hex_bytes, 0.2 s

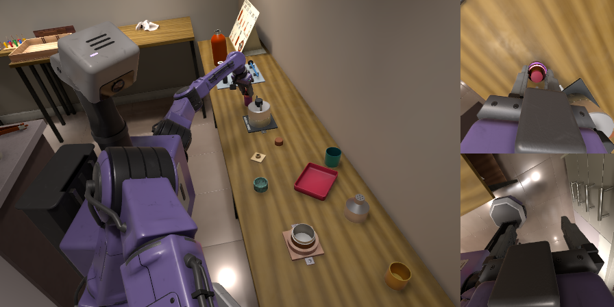R -12 509 -52, 0 100 0, -6 0 -100, 94. L 19 729 1321, 21 94 27, 78 0 -63, 36. Base. Camera 800, -6 65 76, 100 9 0

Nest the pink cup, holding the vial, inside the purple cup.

8008008008008008000008017FC8118077FA7FF804800800800
